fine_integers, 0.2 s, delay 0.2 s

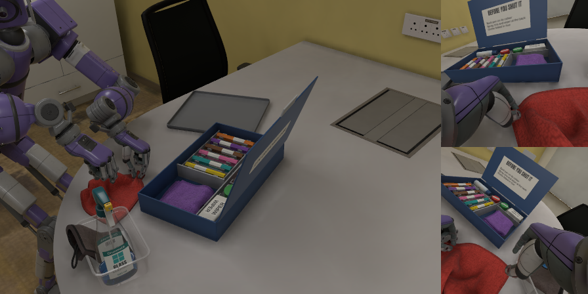R 516 -241 130, -4 7 -100, 100 1 -3, 17, tips 16 24 125, 15 70 126, 7 43 74, -10 41 66. L 509 -77 15, 7 -35 -94, -96 -27 3, 0, tips 16 -40 123, 17 -55 124, 7 -44 65, -10 -42 57. Base. Camera 1138 -1020 847, -29 78 -56, 95 32 -4
51592,-24076,13028,-21550,-21837,-366,1734,1559,2423,12481,1486,6976,12589,665,4337,7388,-992,4056,6590,50858,-7651,1451,22941,-17348,3930,0,1632,-3983,12266,1701,-5496,12385,656,-4360,6487,-1011,-4188,5680,0,0,0

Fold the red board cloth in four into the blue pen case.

51629,-24070,13005,-21548,-21834,-360,1752,1565,2394,12480,1477,6968,12586,660,4351,7349,-994,4055,6600,50935,-7404,1653,22989,-17369,3817,0,1984,-6941,10776,2257,-2596,10795,656,-4460,6287,-1011,-4288,5580,-5,3,0
